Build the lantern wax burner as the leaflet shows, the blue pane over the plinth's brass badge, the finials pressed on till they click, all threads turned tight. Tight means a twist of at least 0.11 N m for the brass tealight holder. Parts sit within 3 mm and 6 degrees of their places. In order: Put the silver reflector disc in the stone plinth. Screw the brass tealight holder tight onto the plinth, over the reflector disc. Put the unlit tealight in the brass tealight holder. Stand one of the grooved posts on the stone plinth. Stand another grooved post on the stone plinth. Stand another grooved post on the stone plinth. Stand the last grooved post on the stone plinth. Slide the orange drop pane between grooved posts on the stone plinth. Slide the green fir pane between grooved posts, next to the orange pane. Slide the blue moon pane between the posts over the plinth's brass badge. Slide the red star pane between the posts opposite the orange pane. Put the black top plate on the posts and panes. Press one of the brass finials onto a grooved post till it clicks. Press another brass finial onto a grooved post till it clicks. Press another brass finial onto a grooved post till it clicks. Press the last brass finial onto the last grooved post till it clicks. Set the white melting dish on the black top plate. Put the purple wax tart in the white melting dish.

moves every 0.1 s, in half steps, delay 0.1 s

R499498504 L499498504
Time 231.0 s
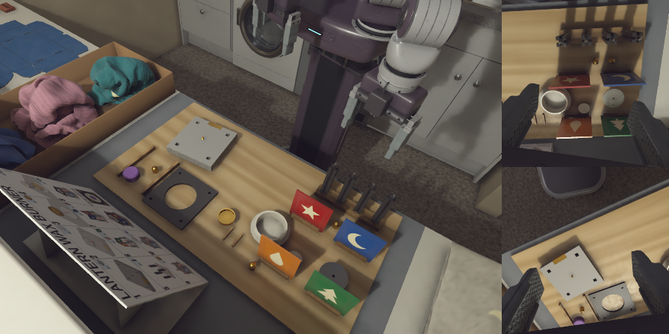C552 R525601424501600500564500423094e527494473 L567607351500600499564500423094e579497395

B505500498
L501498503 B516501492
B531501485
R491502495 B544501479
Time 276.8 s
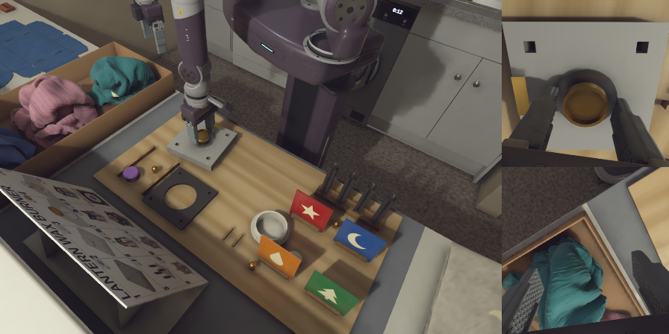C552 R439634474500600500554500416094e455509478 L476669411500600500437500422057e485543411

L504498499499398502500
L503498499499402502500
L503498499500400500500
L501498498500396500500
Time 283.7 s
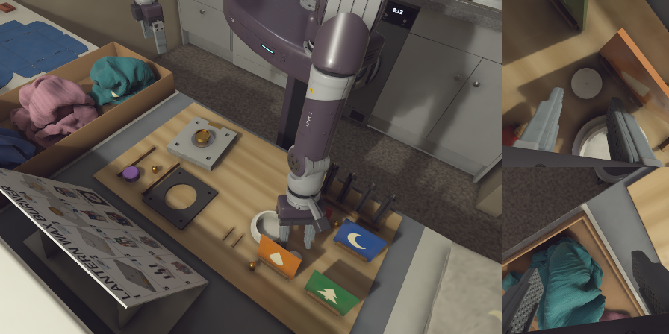C552 R439634474500600500554500416094e454508478 L539668321502594467400499494047e543548363

Le499506497
L502498501
hold
hold
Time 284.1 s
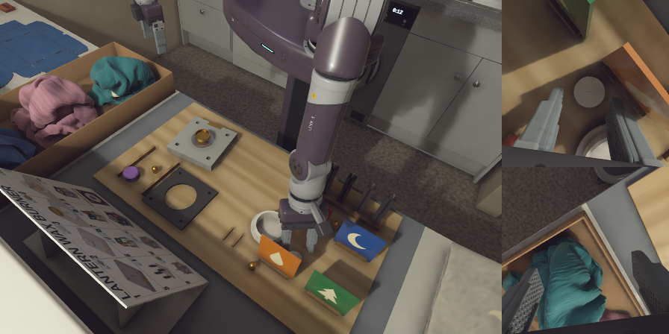C552 R439634474500600500554500416094e454508478 L539669320502594466400500493047e544549362

L497510497
L493522495497502501500
L494526498
L497526501
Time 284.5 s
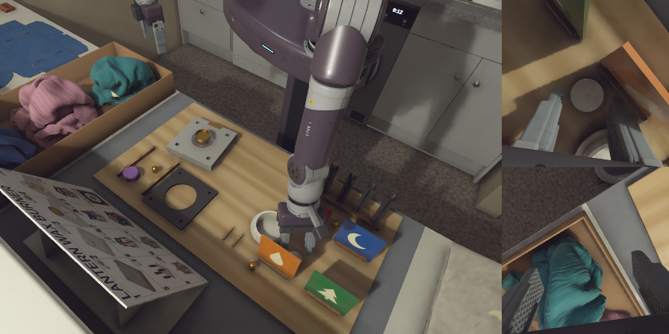C552 R439634474500600500554500416094e454508478 L538672319502594465400500494047e544552361

L499520502
L501510503
L501504503
L502500501500500500487
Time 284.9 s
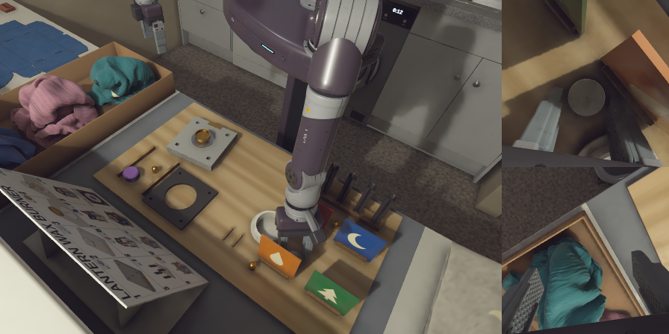C552 R439634474500600500554500416094e454508478 L538676319502594465400500494047e543556362

hold
hold
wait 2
L499492502
L499482502
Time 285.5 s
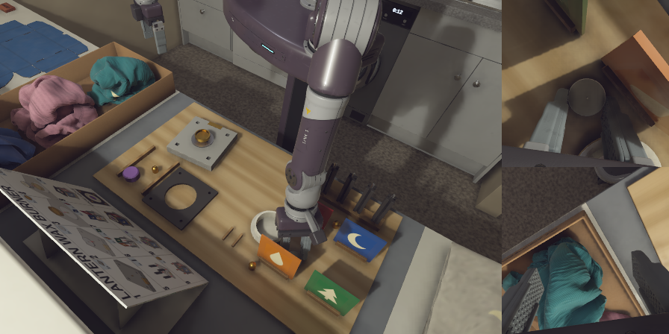C552 R439634474500600500554500416094e454508478 L538676319502594465400500494036e543557361

Re506500502 L497464508
L491452518
L481450534
Re498500499 L472454547e476448519
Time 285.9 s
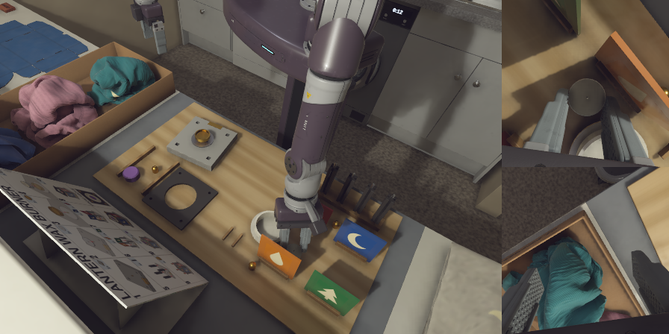C552 R439634474500600500554500416094e454509478 L537668321502594465400500494036e543550363

Re500500500 L458458568e463450525
Re504500501 L445462587e451452535
L439470599
L437478605
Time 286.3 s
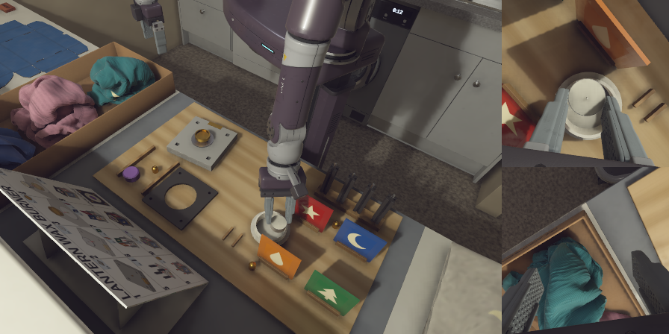C552 R439634474500600500554500416094e455509478 L526659337502594465400500494036e535539370

L433484608
L433490608
L433494608
L432496605502500501500
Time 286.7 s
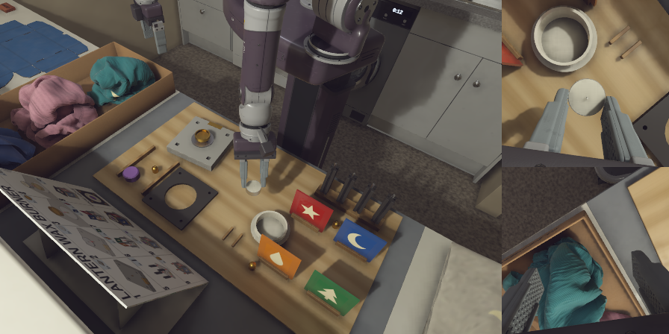C552 R439634474500600500554500416094e455509478 L513656357502594465400500494036e521534384

L429500608
L432504607
L431506609502500501500
L431508609
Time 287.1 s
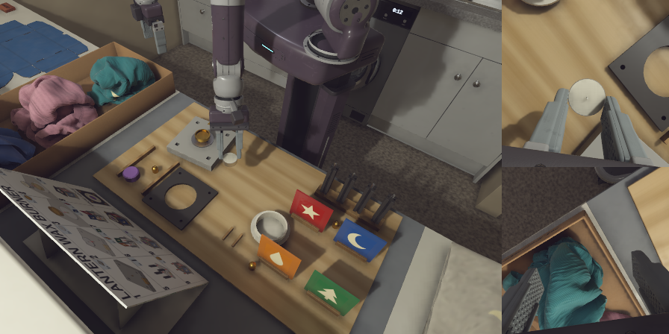C552 R438634474500600500554500416094e455509478 L496656383502594465400500494036e506534402

L431512609
L432514605
L442518590
L456520569
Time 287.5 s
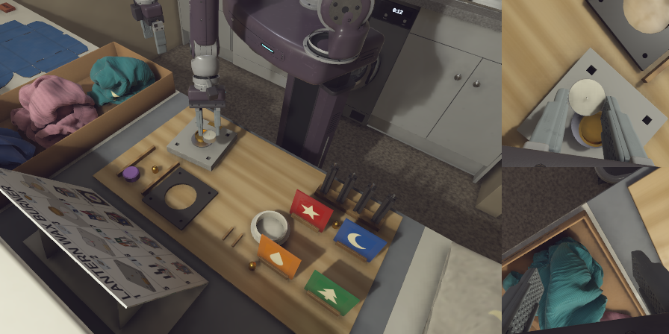C552 R438634475500600500554500416094e455509478 L481659405502594465400500494036e495537421

L474516542
L489510519
hold
hold
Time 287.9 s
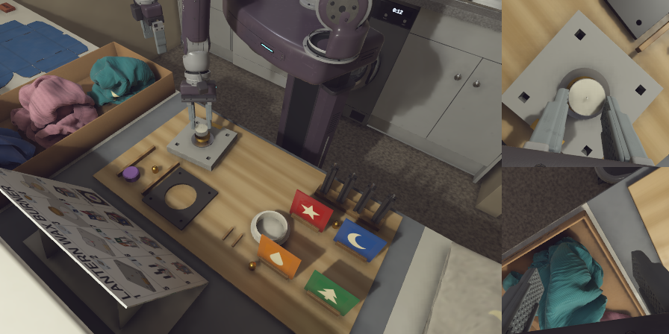C552 R438634474500600500554500416094e455509478 L476662413502594465400500494036e491541429

hold
hold
L504502501
L504506501
L504508501
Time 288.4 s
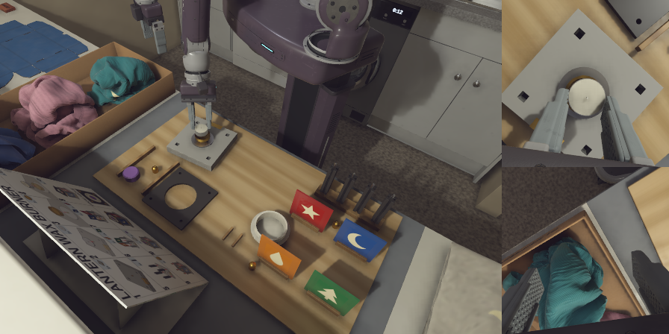C552 R438634475500600500554500416094e455509478 L476662413502594466400500494036e491541429

L504508501
L504508499
L504506499
L503506499
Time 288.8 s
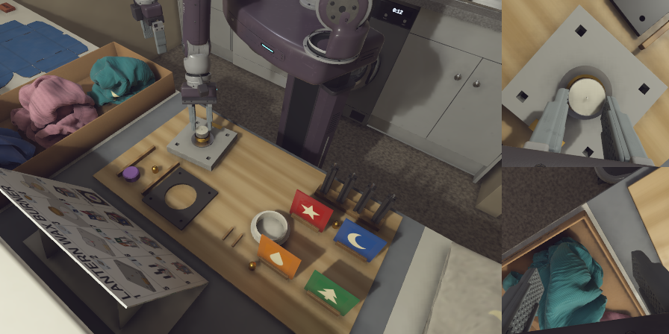C552 R438634474500600500554500416094e455509478 L476664414502594466400500494036e491543429

L502506501
L502506501
L503504499
L503502499
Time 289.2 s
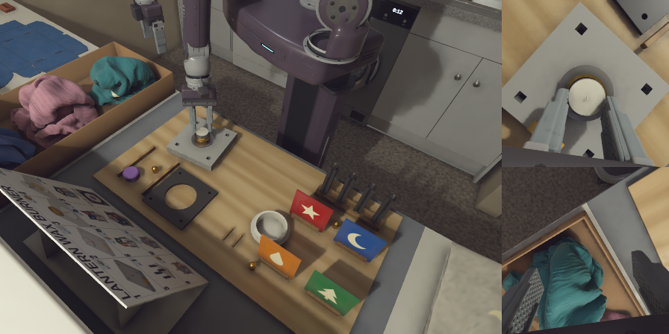C552 R438634474500600500554500416094e455509478 L476666414502594466400500494036e491544429

hold
hold
hold
L503498499500500500514
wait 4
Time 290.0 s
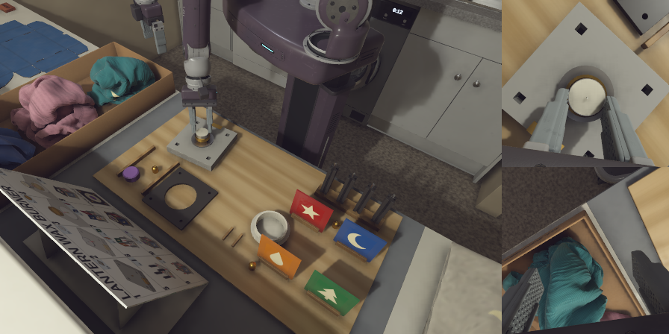C552 R438634475500600500554500416094e455509478 L476666413502594466400500494036e491545429

hold
L502496501
L502484501
L503470497
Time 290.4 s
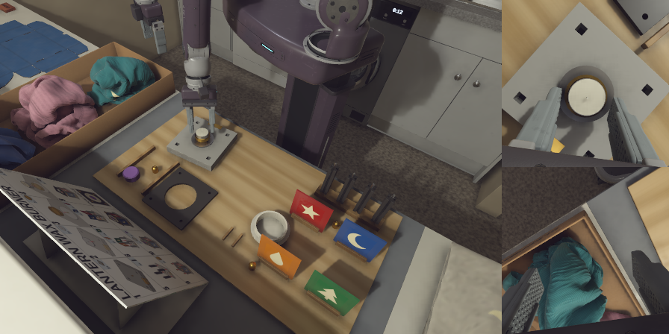C552 R438634474500600500554500416094e455509478 L476666414502594466400500494050e491544429

L511466481502498501500
L521470459504492501500
L538470429508486501500
L557466408512480502500
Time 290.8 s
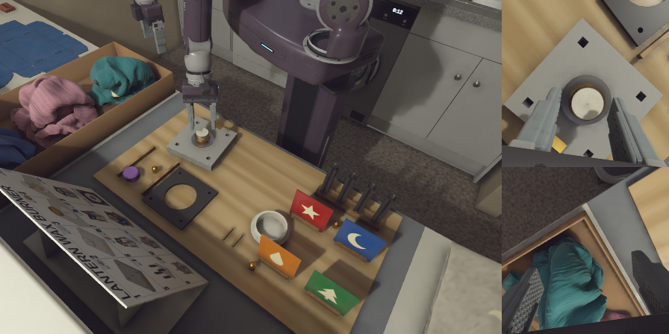C552 R438634475501600500554500416094e455509478 L478660409502594467400499492050e492538425

L574468401514474503500
L583470406516472504500
L591472414518468504500
L596472422518466504486
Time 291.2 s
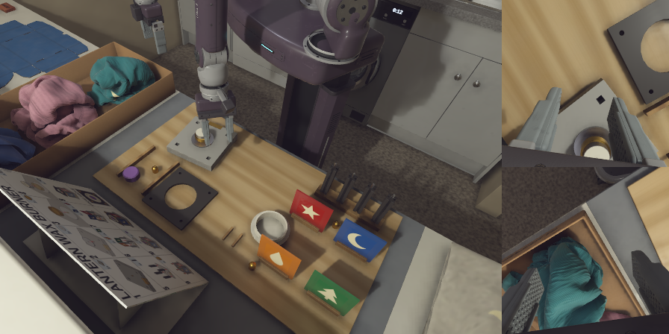C552 R438634474501600500554500416094e455509478 L492653389505598479403499474050e502529403

L604474429519466507500
L610474438518464509500
L615476448518464509500
L618476455516464510500
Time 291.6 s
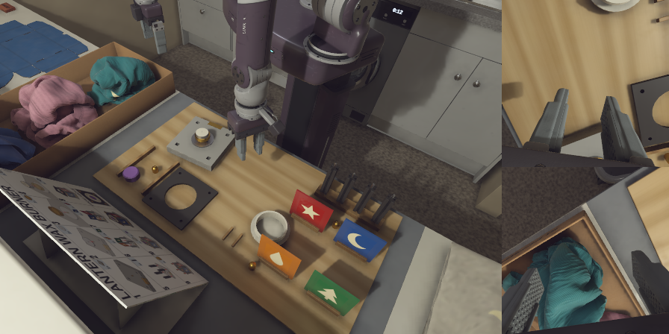C552 R439634474501600500554500416094e455509478 L514647373502600494413499451036e521522383

L619478466514466509500
L621480476514468509500
L624484485511472510500
L624490494509476510500
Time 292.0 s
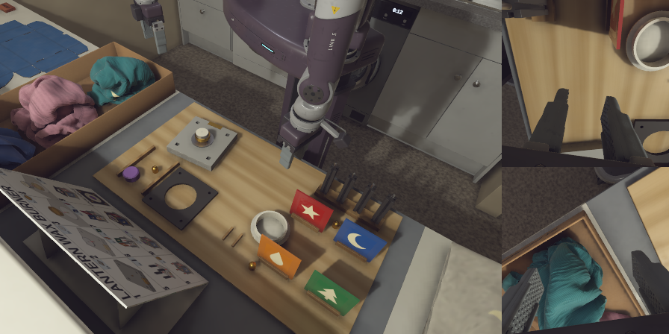C552 R439634474501600500554500416094e455509478 L540643365493600506428499431036e545517368

L610496501506480506500
L585502507506486502500
L551506506503492499500
L522506504
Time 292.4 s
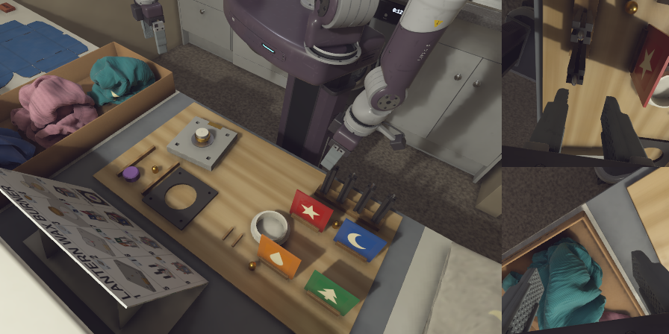C552 R439634474500600500554500416094e455509478 L563642365485598510439499421036e571516362

L506504500501500498500
L502500501
hold
hold
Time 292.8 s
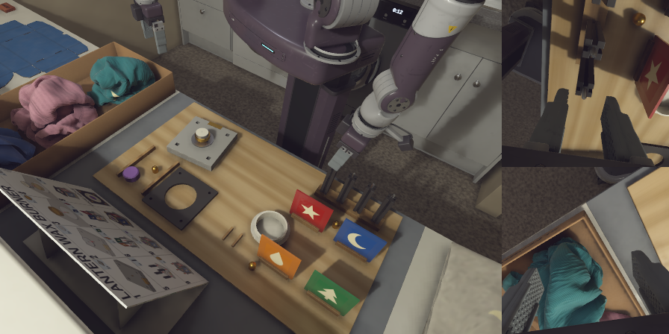C552 R439634474500600500554500416094e455509478 L565643366485598511440500420036e574517361

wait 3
L499500502
hold
L499498502
hold
